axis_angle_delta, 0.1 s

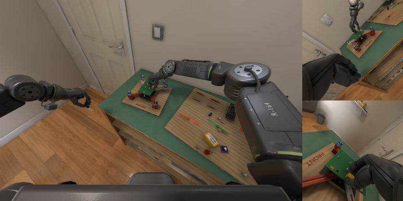R 633 -8 107, 3 6 -100, 46 88 7, 9, tips 13 25 104, 20 46 105, 5 47 105, -9 36 47, -18 35 42. L 431 322 172, 0 0 -100, -82 57 0, 4, tips 13 -30 104, 20 -50 105, 5 -43 105, -8 -36 47, -18 -35 43. Base. Head 0 50. Camera 131 2 560, 64 0 -77, 0 -100 0

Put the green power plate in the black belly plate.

right position: 0.0 0.0 -0.6; rotation: 0.67 -0.59 -0.44 0.1; gripper: 0.0; thumb: 0.1 1.0 -0.3; index: -0.1 -0.6 -0.2; middle: 0.0 -0.5 -0.2; ring: 0.0 -0.1 0.0; little: 0.0 0.0 0.0
left position: 0.0 0.0 0.0; gripper: 0.0; thumb: 0.2 -0.9 -0.3; index: -0.1 0.7 -0.3; middle: 0.0 0.1 -0.1; ring: 0.0 0.1 0.1; little: 0.1 0.1 0.1
base: 0.0 0.0 0.0
